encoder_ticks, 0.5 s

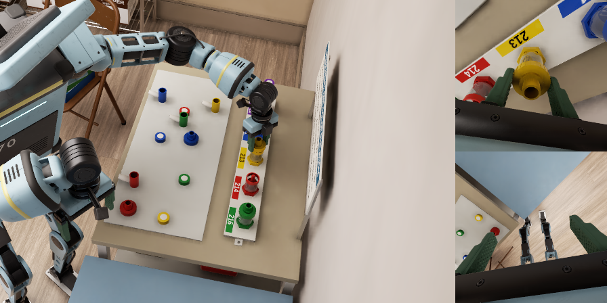R joints 124 15 -76 76 -78 111 -114, 495 -62 426, 0 0 -100, 0 -100 0, 110. L joints 72 74 -63 65 88 -73 156, 453 649 93, 12 -2 -99, 20 98 0, 50. Torso joints 475. Base. Camera 1117 -453 1534, -38 53 -76, 73 68 11
3454,2215,1189,2911,1158,3316,745,110,2862,2892,1333,2782,3045,1214,3828,50,475,0,0,2048

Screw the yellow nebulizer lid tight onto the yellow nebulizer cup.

3454,2215,1189,2911,1158,3316,745,110,2885,2855,1325,2741,3011,1174,3827,45,475,0,0,2048
